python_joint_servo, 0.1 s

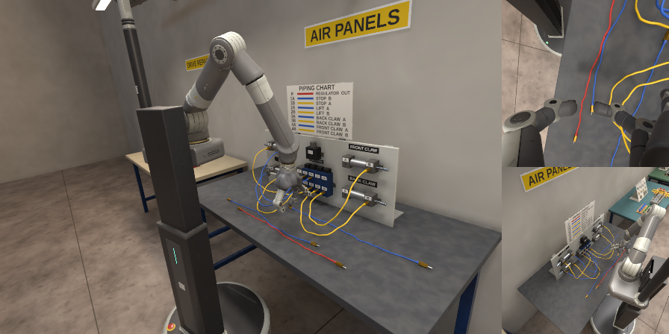R joints 99 45 23 119 -40 30 -57, 153 -419 172, 3 9 -100, 100 -4 2, 25, tips 0 -25 158, 30 124 157, 0 23 160, -30 125 157. Torso joints 985. Base. Camera -700 -995 701, 71 63 -31, 64 -77 -10
arm.servo_j([1.729, 0.793, 0.395, 2.081, -0.703, 0.528, -0.999])
arm.gripper.move(0.025)
arm.move_thumb(0.000, -0.025, 0.158)
arm.move_index(0.030, 0.124, 0.157)
arm.move_middle(0.000, 0.023, 0.160)
arm.move_ring(-0.030, 0.125, 0.157)
torso.move(0.985)
base.move(0.000, 0.000, 0.000)

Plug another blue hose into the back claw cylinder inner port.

arm.servo_j([1.726, 0.862, 0.314, 1.989, -0.703, 0.473, -0.938])
arm.move_ring(-0.030, 0.124, 0.157)
